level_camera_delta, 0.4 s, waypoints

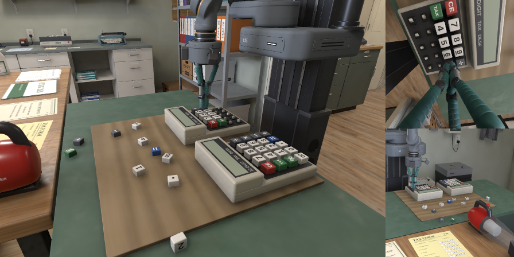R 36 264 747, -1 100 -1, -59 -1 -81, 2. Camera 328, 0 43 90, 100 0 0

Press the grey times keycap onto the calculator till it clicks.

R486482489500506500535
